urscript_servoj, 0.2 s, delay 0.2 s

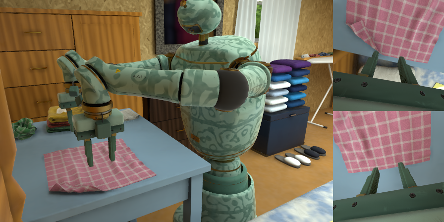R joints 99 9 -68 66 124 -128 9, 617 -42 906, 0 9 -100, 100 1 0, 43. L joints 110 36 -89 77 132 -111 -12, 620 217 905, 0 -8 -100, -100 0 0, 44. Torso joints 191. Base. Camera 757 789 1204, -48 -83 -30, -87 50 -1
servoj([1.7217, 0.1648, -1.1810, 1.1528, 2.1592, -2.2366, 0.1627]) # right
rq_move(156) # right
servoj([1.9253, 0.6306, -1.5561, 1.3492, 2.3122, -1.9388, -0.2174]) # left
rq_move(152) # left
set_torso([0.191])
set_base([0.000, 0.000, 0.0000])

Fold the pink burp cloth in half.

servoj([1.7107, 0.1726, -1.1828, 1.1700, 2.1508, -2.2283, 0.1662]) # right
servoj([1.9178, 0.6334, -1.5558, 1.3570, 2.3045, -1.9316, -0.2167]) # left
